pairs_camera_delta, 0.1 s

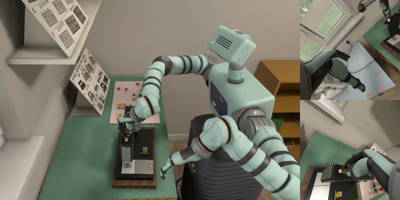R -98 136 986, -2 81 59, -85 -33 42, 5, tips 13 30 104, 20 50 106, 5 46 105. L 89 226 752, -3 80 59, 98 -9 16, 81, tips 13 10 103, 18 -89 104, 3 -90 105. Base. Camera 966, 3 -81 -59

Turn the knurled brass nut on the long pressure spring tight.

R: position x=+0 y=-4 z=-1 rotation rx=+0.0 ry=+1.0 rz=+1.4 grip=+1 thumb thumb_x=+0 thumb_y=+0 thumb_z=+0 index index_x=+0 index_y=-3 index_z=-1 middle middle_x=+0 middle_y=+4 middle_z=+2 | L: position x=+0 y=-1 z=+1 rotation rx=-0.1 ry=+0.0 rz=+0.1 | base forward=+0 left=+0 turn_left=+0.0
